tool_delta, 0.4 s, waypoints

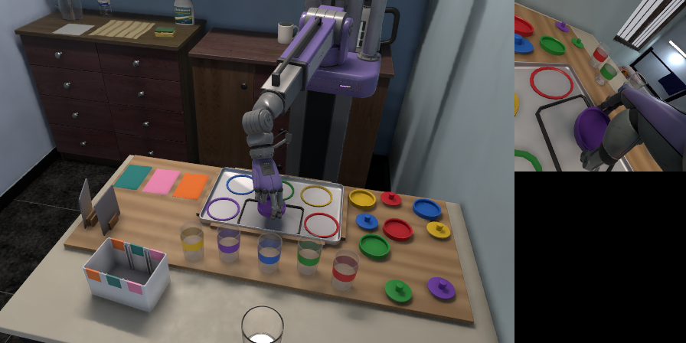R 58 750 848, 0 100 0, 27 0 -96, 74, tips 15 2 122, 24 91 122, 6 90 123, -8 29 64, -17 31 57. Base. Camera 1662, 1 60 80, 100 -2 0

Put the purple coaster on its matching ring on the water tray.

R421447510500499486485t501513500i499491501m500496500r500500499l501500501 B500500500
